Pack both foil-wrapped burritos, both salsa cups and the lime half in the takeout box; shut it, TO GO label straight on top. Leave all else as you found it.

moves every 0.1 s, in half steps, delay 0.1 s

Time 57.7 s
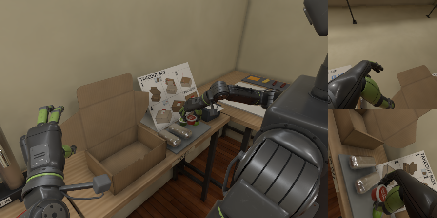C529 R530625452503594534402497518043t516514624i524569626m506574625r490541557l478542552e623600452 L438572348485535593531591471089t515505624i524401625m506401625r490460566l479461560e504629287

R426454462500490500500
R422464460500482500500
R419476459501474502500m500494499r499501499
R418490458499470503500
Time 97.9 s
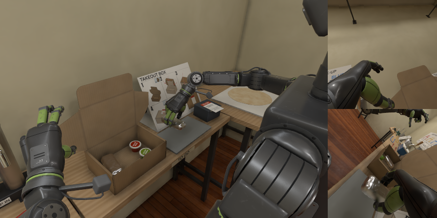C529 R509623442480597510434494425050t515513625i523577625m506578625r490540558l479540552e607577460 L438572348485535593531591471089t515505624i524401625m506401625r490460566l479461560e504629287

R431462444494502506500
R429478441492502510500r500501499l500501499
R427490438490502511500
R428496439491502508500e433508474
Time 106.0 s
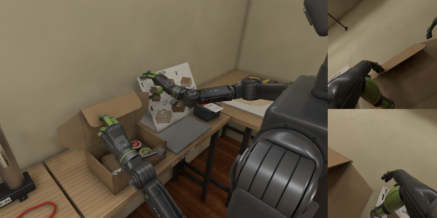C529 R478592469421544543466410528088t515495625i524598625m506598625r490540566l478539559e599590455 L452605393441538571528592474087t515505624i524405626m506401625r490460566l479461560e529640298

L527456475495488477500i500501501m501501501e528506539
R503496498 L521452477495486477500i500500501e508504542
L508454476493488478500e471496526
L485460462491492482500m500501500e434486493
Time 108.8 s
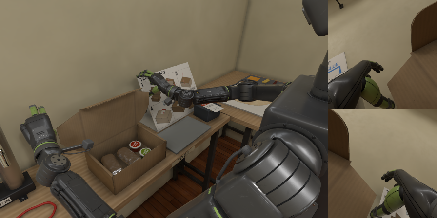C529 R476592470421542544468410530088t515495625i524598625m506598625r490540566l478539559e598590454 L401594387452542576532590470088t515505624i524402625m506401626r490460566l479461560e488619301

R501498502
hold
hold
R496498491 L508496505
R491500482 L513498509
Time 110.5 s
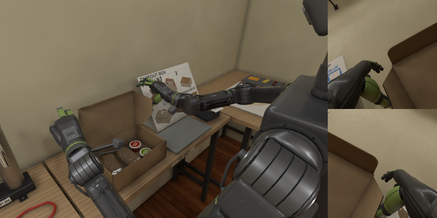C529 R479594445425552540460415536087t518496624i524598625m506598625r490540566l478539559e594593451 L425595385455552573539585464088t518504625i524402625m506401626r490460566l479461560e504631300

R500498486 L517498504t502499500
Rt500499500e494494502 Lt501500500
Lt500500499
R502496499t500500501 Lt499501500
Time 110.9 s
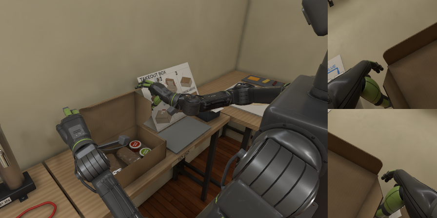C529 R478594442426554539459417538088t517495624i524598625m506598625r490540566l478539559e592592451 L427595386456554572540583462087t519503625i524402625m506401626r490460566l479461560e505631301

R502496499498498501500t499500500 L503496501501500497500
R502496499491496501500t499501500 L505498504501504490500t499501500
R501498497482494502500t500502500 L506498506502510484500
R500500496475490502500 L505498508504514476500t500500499
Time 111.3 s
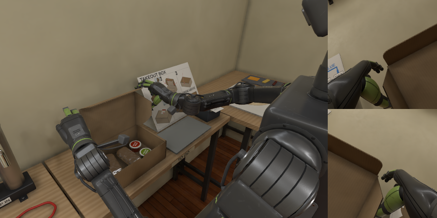C529 R478594442425556535459418541088t515495624i524598625m506598625r490540566l478539559e593592452 L428596387460556573543581461088t516505624i524402625m506401626r490460566l479461560e504631301

R500500496472484504500 L504498509505518471500
R497500499472480504500 L501498509505522471500t501500500
R495500503472478504500 L499500510506522472500
R495502503473476506500t504500500 L499502510506524472500t503499501
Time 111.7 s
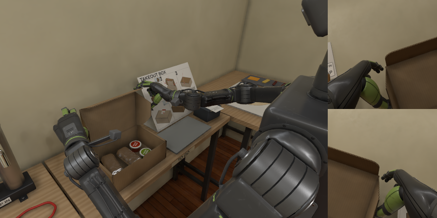C529 R477595441421559513454427551087t513496624i524598625m506598625r490540566l478539559e598592453 L428596389483559579553573457089t513505624i524402625m506401626r490460566l479461560e497626300

R494502502474474507500 L499504510505526475500
R491502501475472506500t505499500e513494506 L499502510508528478500t504499501
R488502500480470506500e508492505 L500502512507530481500t504499501
R489502498485470507500t506500501e501494502 L504502514507530486500t505499501
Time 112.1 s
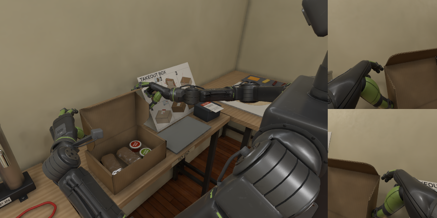C529 R474596440418556485446435554088t513495624i524598625m506598625r490540566l478539559e601591455 L429597391511556582556565449088t513505624i524402625m506401626r490460566l479461560e491621303

R490500492490468506500t505500501 L510500512506532491500
R497502481503470505500 L520502506505530504500
R505504471518476505500 L529504500505524518500
R513506465527486509500 L536506489508514528500
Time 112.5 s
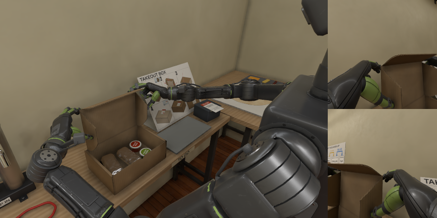C529 R473597437422553466437434541088t516495625i524598625m506598625r490540566l478539559e601590455 L432598393531552579544566439088t515505625i524402625m506401626r490460566l479461560e487618307

R522510464530494514500t503501500 L536510479513506532500t503499500
R529514467530498521500 L534516476518500531500t500497501i500502501m500501500r500500499l500500499
R531518471528502525500 L533520474521496529500t500492501i500505501m500503500r500500497l500500498
R529524474526506526500 L530526473523494528500t499491502i500506501m500504500l501500497
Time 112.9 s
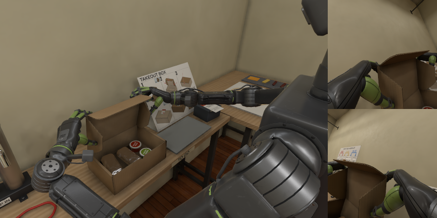C529 R477600430418550474444420521088t516495625i524598625m506598625r490540566l478539559e606605448 L439601389522549584524581446089t516505625i523401625m506402626r490460566l478461560e496625305

R529526479527506523500t502500499 L526530474520494528500t500489502i500507501m500504500r500500497
R532528484528506513500 L520530473510496527500t500493501i500504501r500500497l501499497
R533524488527504502500t500500499 L517528470498498527500t501497500m500501500
R531522489528500492500 L514524470490500528500t501501499i500501500m500499500r500500497l500500498
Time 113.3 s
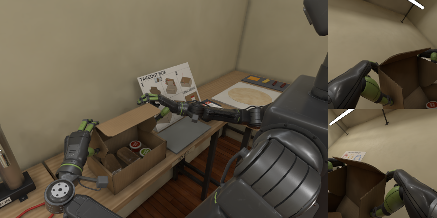C529 R484605426411544487455411505087t517496624i524598625m506598625r490540566l478539559e613618439 L443606383510543590508590456077t514498626i523406626m506406626r490460562l479460556e503630302

R530520491527500487500 L513520472484500527500t501503499r500499498l500500498
R526516495522500486500t498500501 L512516478485500524500t500508498i501496499m500496499r500500504l500501504
R518510495514500489500 L509512485488500518500t500506499i501495500m500496500
R509504499507500493500 Li501495500
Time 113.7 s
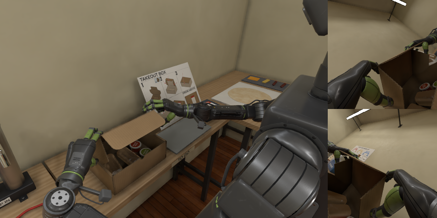C529 R489610425415553496447416489088t516495624i524598625m506598625r490540566l478539559e617608447 L445611377500553585491584447083t515502625i523403625m506404625r491460562l479461556e504630297

Li501498500m500499500r499500502l500500502
R503500501 L503500501498502501500i501501500
Li501502500
L503498501i501503500
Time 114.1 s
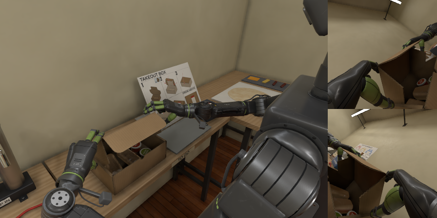C529 R490611425417555497446417487087t515496625i524598625m506598625r490540566l478539559e617607448 L445612376500555583489583445089t515505624i524399625m506402625r490460566l479461560e503630296

hold
Li501502500
R503496498 Li501502500
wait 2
Li500500501
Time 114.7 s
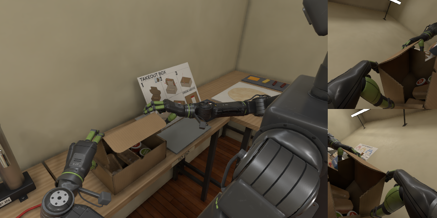C529 R490611425417555497446417487087t515496625i524598625m506598625r490540566l478539559e617606448 L445612376500555583489583445088t515505624i524401625m506402625r490460566l479461560e503630296

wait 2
R515490509 L502498499
R527480516 L501498497499500503500
R543474511495504503500
R554474499489510505500 L502498496
